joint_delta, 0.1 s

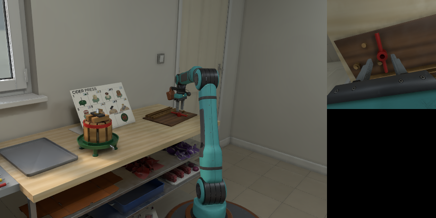R joints 32 16 89 0 74 -43, 700 -398 68, 0 1 -100, -19 98 1, 52. Base. Camera -733 1117 671, 70 -66 -28, -68 -74 4

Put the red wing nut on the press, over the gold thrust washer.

R499499502500499501500 B500500500
